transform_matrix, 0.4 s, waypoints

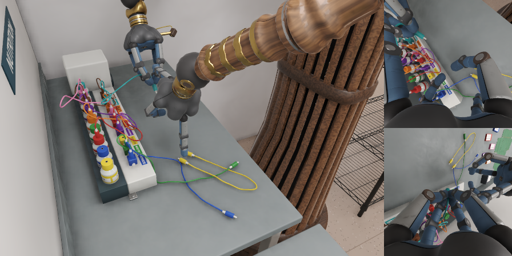R 531 -185 1068, 9 62 -78, 80 42 42, 0, tips 0 -10 179, 10 0 179, 0 10 179, -11 -1 179. L 542 -44 1028, -5 -61 -79, -100 10 -1, 25, tips 0 23 163, 145 0 159, 0 -22 163, -139 0 164. Base. Camera 861 629 1562, -40 -67 -63, -86 51 1
right matrix: -0.592 0.801 0.091 0.531 0.666 0.422 0.615 -0.185 0.454 0.425 -0.783 1.068; gripper: 0.000; thumb: 0.000 -0.010 0.179; index: 0.010 0.000 0.179; middle: 0.000 0.010 0.179; ring: -0.011 -0.001 0.179
left matrix: -0.081 -0.995 -0.055 0.542 -0.784 0.098 -0.613 -0.044 0.615 -0.007 -0.788 1.028; gripper: 0.025; thumb: 0.000 0.023 0.163; index: 0.145 0.000 0.159; middle: 0.000 -0.022 0.163; ring: -0.139 0.000 0.164
base: 0.000 0.000 0.000

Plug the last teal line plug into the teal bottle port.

right matrix: -0.591 0.802 0.089 0.535 0.674 0.430 0.601 -0.194 0.444 0.415 -0.794 1.069; thumb: 0.000 0.011 0.166; index: -0.021 0.000 0.158; middle: 0.000 -0.021 0.157; ring: 0.020 0.000 0.158
left matrix: -0.082 -0.995 -0.056 0.543 -0.785 0.099 -0.611 -0.036 0.614 -0.006 -0.789 1.029; gripper: 0.026; index: 0.147 0.000 0.157; ring: -0.146 0.000 0.157
